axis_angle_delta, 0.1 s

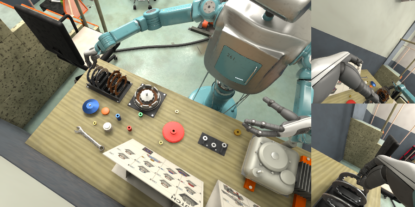R 575 -668 123, 33 4 -94, 19 -98 2, 0, tips 15 37 124, 24 53 125, 7 53 126. L 481 153 464, -8 -96 -26, -99 10 -7, 96, tips 15 12 123, 21 -106 124, 4 -106 125. Base. Camera 855 53 977, -34 -28 -90, -63 78 -1

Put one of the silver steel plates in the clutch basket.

right position: 0.0 0.0 0.0; gripper: 0.0; thumb: 0.5 3.5 -1.9; index: -0.4 -1.5 -0.8; middle: -0.2 -1.7 -1.1
base: 0.0 0.0 0.0
